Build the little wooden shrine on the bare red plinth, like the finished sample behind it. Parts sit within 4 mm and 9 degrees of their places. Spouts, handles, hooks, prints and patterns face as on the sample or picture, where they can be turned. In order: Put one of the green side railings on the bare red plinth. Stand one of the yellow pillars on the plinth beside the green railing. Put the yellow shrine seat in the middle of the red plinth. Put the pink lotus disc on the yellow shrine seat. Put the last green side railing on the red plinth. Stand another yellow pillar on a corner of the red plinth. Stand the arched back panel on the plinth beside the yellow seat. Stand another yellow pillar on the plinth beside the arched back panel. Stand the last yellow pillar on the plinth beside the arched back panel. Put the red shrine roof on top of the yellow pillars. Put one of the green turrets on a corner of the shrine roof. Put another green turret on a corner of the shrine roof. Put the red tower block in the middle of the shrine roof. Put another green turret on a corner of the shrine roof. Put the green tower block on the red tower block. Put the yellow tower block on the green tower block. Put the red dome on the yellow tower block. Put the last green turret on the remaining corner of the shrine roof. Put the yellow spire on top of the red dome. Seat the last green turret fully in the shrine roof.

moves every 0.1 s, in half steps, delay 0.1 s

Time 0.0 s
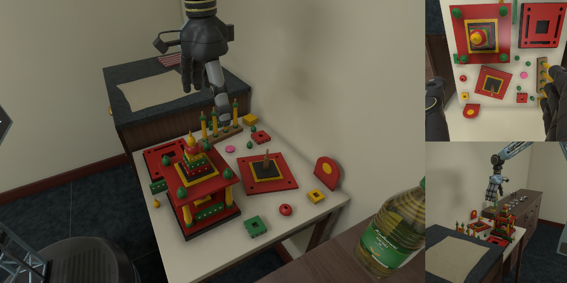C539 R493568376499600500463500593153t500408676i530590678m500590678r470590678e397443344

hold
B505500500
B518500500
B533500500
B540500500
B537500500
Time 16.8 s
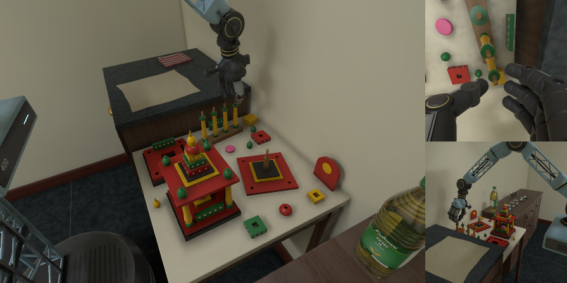C539 R513610452509598520469484594024t500476676i530522678m500522678r470522678e432468389

R500508500t500506500i500495500m500495500r500496500
Rt500506500i500495500m500495500r500496500
Rt500506500i500495500m500495500r500496500
R500500500t500506500i500495500m500494500r500496500
Rt500506500i500495500m500494500r500496501
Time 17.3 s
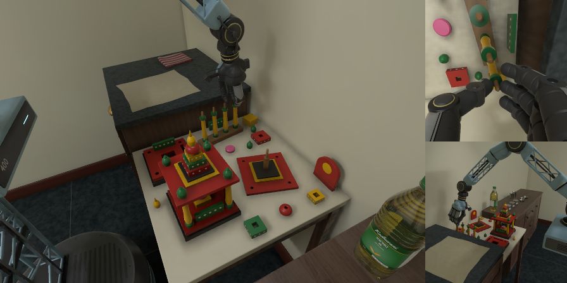C539 R513613452509598520469484594007t500485676i530514678m500515679r470516678e433470389

Rt500503500i500495500m500499500r500496501
Rt500501499i500495500m500500499r500495500
Rt500500499r500494500
Rt500504498i500499499m500494498r500498499
R500498500t500507498i500499499m500492498r500499499
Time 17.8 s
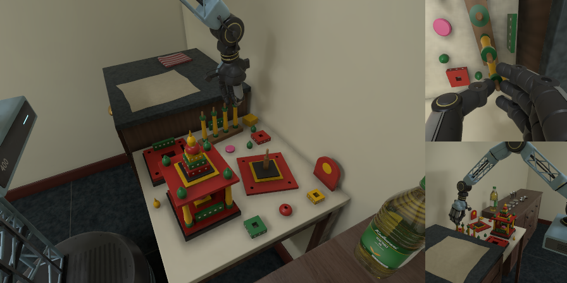C539 R513613452509598520469484594006t500486676i530507678m500515679r470509679e433470389

R500484500t500509497i500499499m500492498r500499498
R500468500
R500456500i500499499m500492497
R500450498500498500500m500491497
R498444492500496500500t500506498
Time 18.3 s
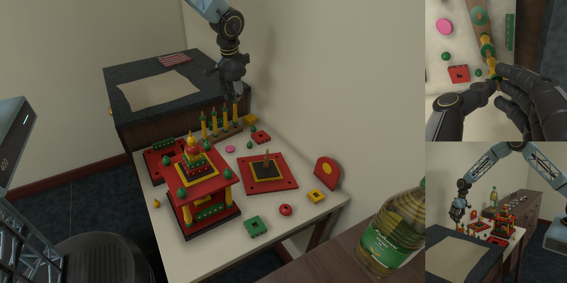C539 R513606452509597520468484593003t500489676i530506677m500515679r470508676e430466387

R496442482500496500500
R493454450500496500500
R487474418500494502500
R478488396500492502500
R468496393500490500500
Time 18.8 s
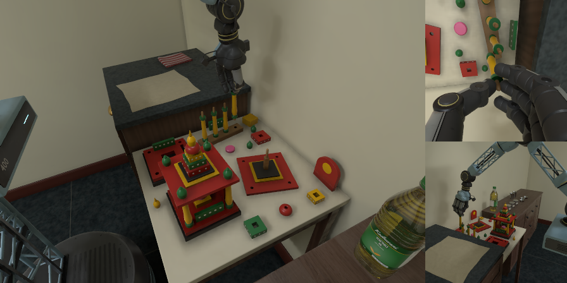C539 R512595442509597520465484592004t500489676i530506676m500515680r470508676e426458379

R456500395500490500500
R448500399500490502500
R440500403500490502500
R432500411500488502500e461464447
R421500421500488502500
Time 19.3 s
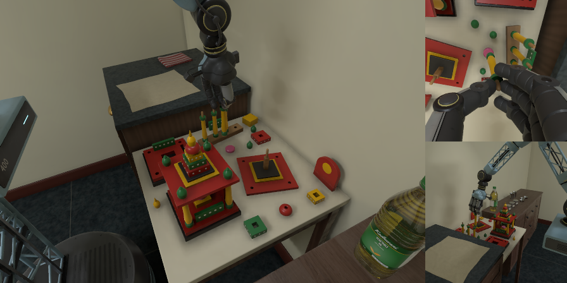C539 R498594412507597522456483588004t500489676i530506676m500515680r470508676e417446358

R413500434498488502500
R401502452498488500500
R392500474500488500500
R388500492500488502500
R390500506500488502500
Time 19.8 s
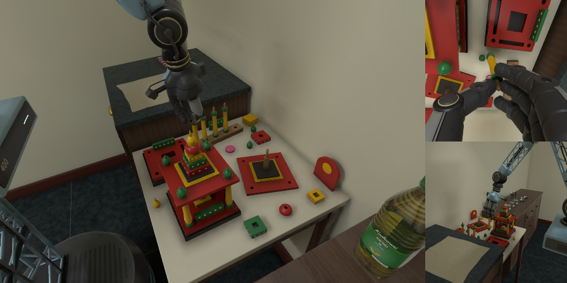C539 R475594399505597523447484583004t500489676i530506676m500515680r470508676e405438350

R390500520498488502500
R390500528500490502500
R393500538500490502500
R399502544500492502500
R411506550500492502500
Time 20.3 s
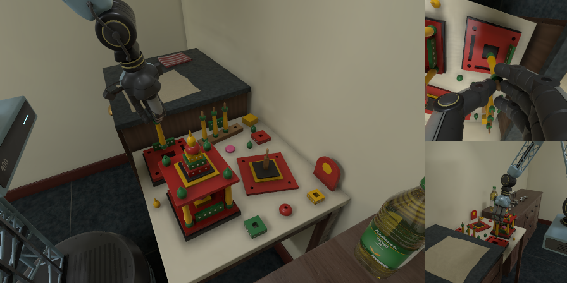C539 R443594406503597523438484577004t500489676i530506676m500515680r470508676e388430352

R425512549500494502500
R451528535500494502500
R476540518
R492538506
R498526502
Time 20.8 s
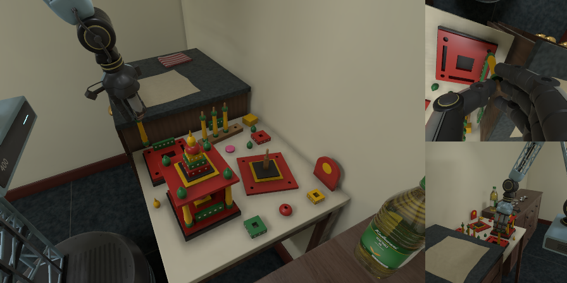C539 R429601415501598522435484574004t500489676i530506676m500515680r470508676e392432358

R500512500
hold
hold
hold
R502506498
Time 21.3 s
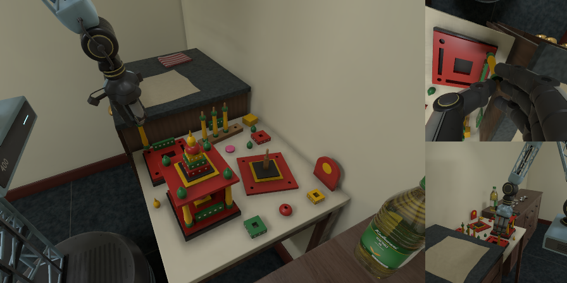C539 R429604415501597522435483574004t500489676i530506676m500515680r470508676e394433358

R504514496500498498500
R504516496
R502514498
R500516500
R500522500
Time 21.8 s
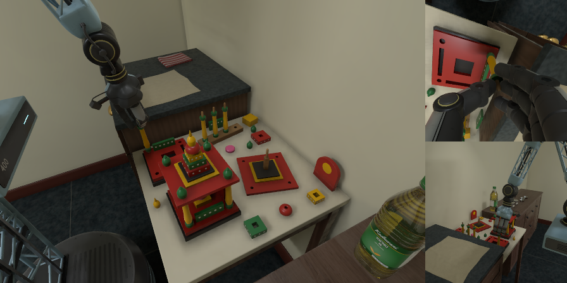C539 R429607414501597523434484574003t500489676i530506676m500515680r470508676e398435359

R498522500t500505498m500490496
R498520500
R498514500
hold
R498512502
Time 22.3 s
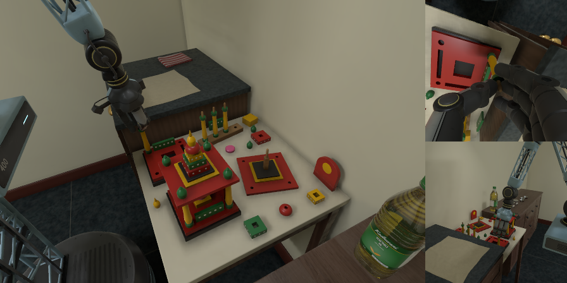C539 R430610414502597523434484574003t500491675i530506676m500517680r470508676e400436360

hold
R498510502t500501500m500492497
R498502502m500497499
R496496502t500499500m500500501
R498496500i500501500m500501500r500501500
R498492500t500499500i500502500r500502500
R500476500m500501499
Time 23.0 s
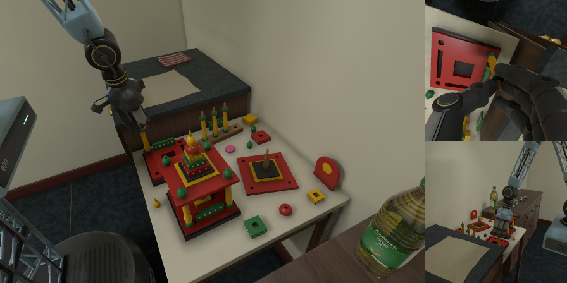C539 R429609414501597522434484574006t500489675i530506676m500519680r470508676e399436360

R502460502e454478495
R510458504t500496499i500504500m500504499r500504500e456480497
R524466512t500490500i500510501m500505499r500509501e476488498
R554480525502500498500t500487500i500514501m500507499r500513501
R577488537502498496500t500486501i500515501m500508499r500514501
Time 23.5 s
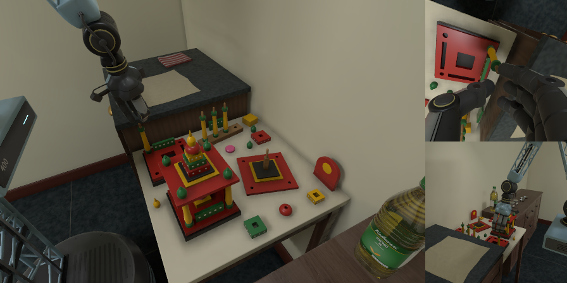C539 R433600416502597523434484574016t500484675i530513677m500522679r470515677e391432359

R591496546504498496500t500486501i500514501m500510500r500514501
R599498548504498494500t500487501i500513501m500511500r500513501
R601498548504498494500t500487500i500512500m500511500r500512500
R599498550506498492500t500487500i500512500m500511500r500512500
R599498548506498492500i500509500r500508500
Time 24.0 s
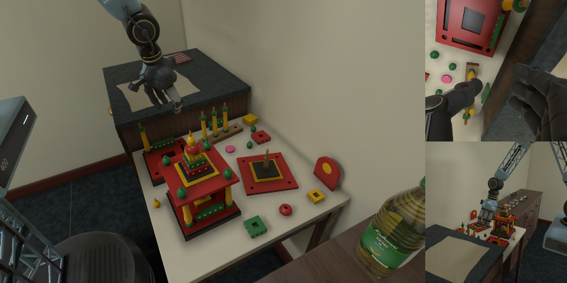C539 R461599430506596526432484571054t500462676i530536678m500539678r470537678e406440363

R601498548506498492500m500503500r500504500
R599500550508498490500
R599502550508498490500m500499500e550538517
R599502548508496492500e550540517
R599504548508496492500e552544515
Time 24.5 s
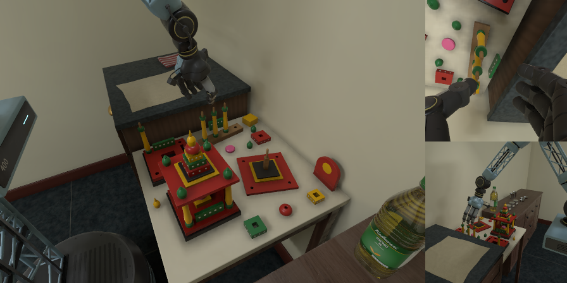C539 R485599442511594532429485569062t500457676i530541678m500542678r470541678e417448366

R599508546506498490500e554548513
R599510548506498490500e556552513
R597514548508498492500e558558515
R595522548508498492500
R585530541506498492500
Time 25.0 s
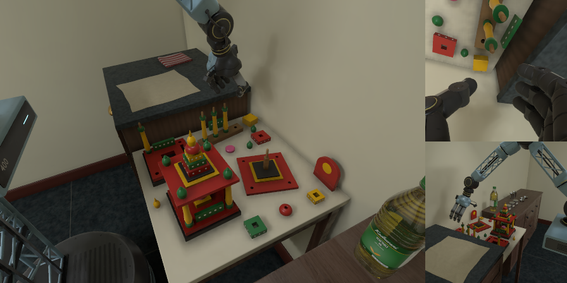C539 R514603456516591538426485566061t500457676i530541678m500541678r470541678e435465372

R573536535506498492500
R558546527506498494500
R542558521506498494500
R526570514
R514578508504500494500
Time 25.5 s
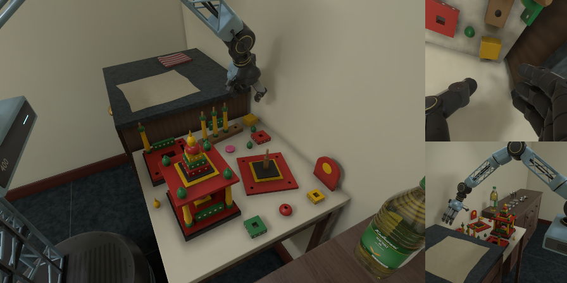C539 R528616463518589542424486564061t500457676i530541678m500541678r470541678e447481375

R504578502
R500570498504500496500
R498550498
R498530498
R498512500
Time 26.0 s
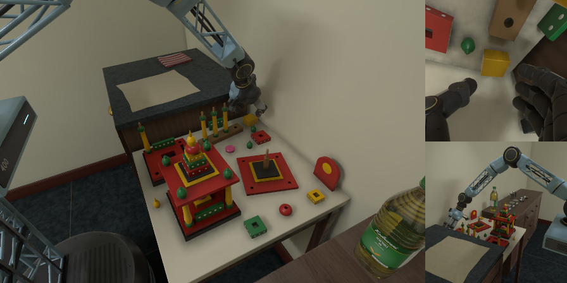C539 R529632463520588544424486564061t500457676i530541678m500541678r470541678e453492374

hold
R500500500
hold
R500502502m500499500
R504512506500506498500
R508526510502512498500
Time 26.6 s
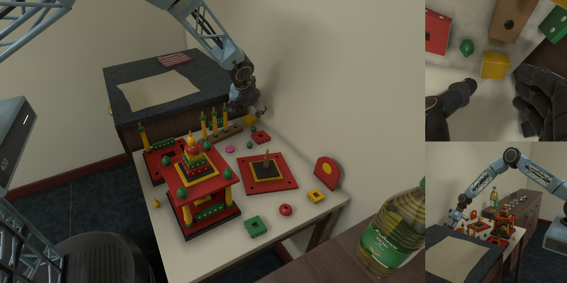C539 R529633463521588544424486564061t500457676i530541678m500541678r470541678e453492375

R506540510502512500500
R504546504500510500500
R500538500
R498524500t500502500i500498500m500498500r500498500
R498512500t500505500i500495500m500494500r500495500
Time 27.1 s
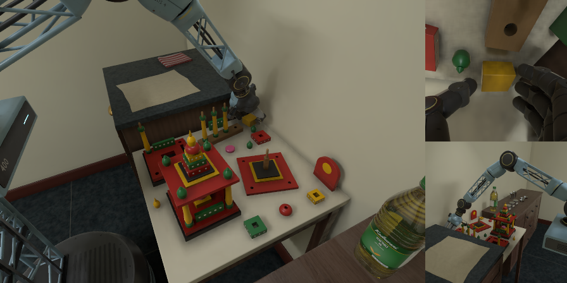C539 R530643465525587542430486570061t500457676i530541678m500541678r470541678e455499380

Rt500509500i500491500m500491500r500491500
R498500504t500511500i500489500m500489500r500489500
Rt500512500i500488500m500489500r500489500
Rt500502499i500500499m500499499r500501499
R500502500t500505498i500499499m500498498r500502499
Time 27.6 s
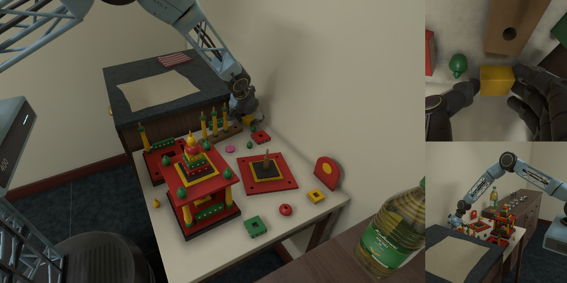C539 R530643465525587542430486570047t500464677i530533679m500533679r470528678e455499380

Rt500509497i500497498m500495498r500502499
hold
Rt500510498i500494499m500492499r500497500
hold
hold
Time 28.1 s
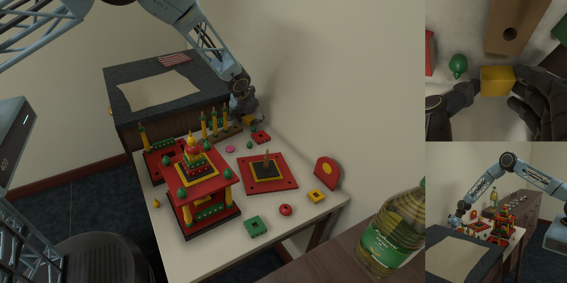C539 R530644465525587542430486570046t500465676i530534678m500534678r470529677e455499381

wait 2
R500498500
R500490500
R500480500
R500476500
R500482500
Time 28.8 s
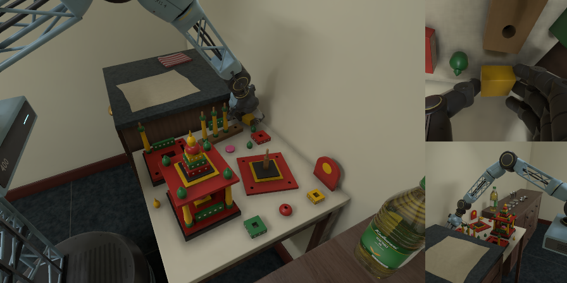C539 R530641465525587542430486570046t500465676i530534678m500534679r470528677e454497380

R500490500
hold
hold
hold
R500476500e490482502
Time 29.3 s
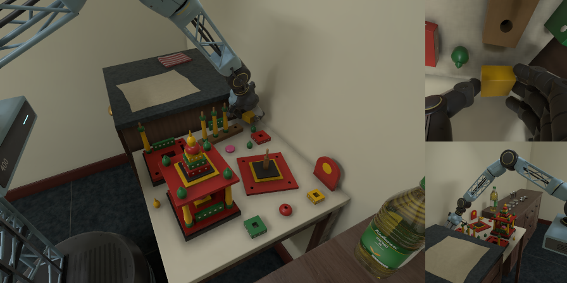C539 R530639465525587542430486570046t500465676i530534678m500534679r470528677e454496380

R500450498e482464498
R498426492e476448490
R498422480e474442480
R497436458500506500500
R495456438500512500500
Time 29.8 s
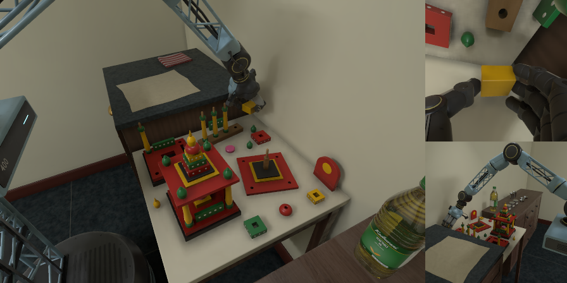C539 R529624462525587542430487570046t500465676i530534678m500534679r470528677e449486378

R493476432502524500500
R493488438502534500500
R493496446500538500500
R493498452500538502500
R493500454500538502500
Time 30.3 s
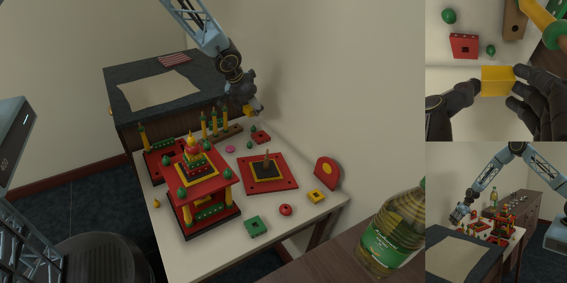C539 R528620445536587534454485587046t500465676i530534678m500534679r470528677e440472377

R493498458500540500500
R491500464498540500500
R489500464498538500500
R487500464498538500500
R487500464498540500500
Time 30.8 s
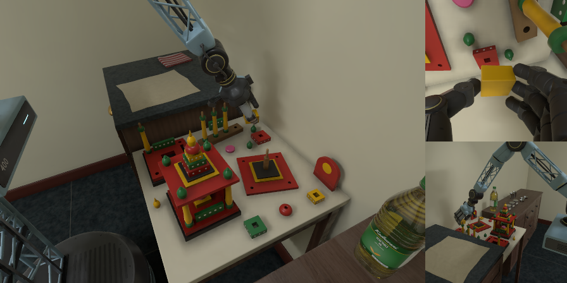C539 R526620435545587521484485598046t500465676i530534678m500534679r470528677e431468389

R487498470498540498500
R485500470498538498500
R483500468500538500500
R481500468500540500500
R481502470498540500500
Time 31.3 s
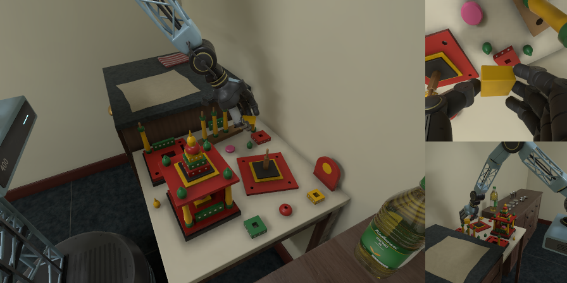C539 R521619424550587503523484596046t500465676i530534678m500534679r470528677e415469413

R478502474498538500500e430540603
R476500472498538500500e430546599
R473500470498540500500e432550593
R471502469498540500500e436554587
R469502467498538500500
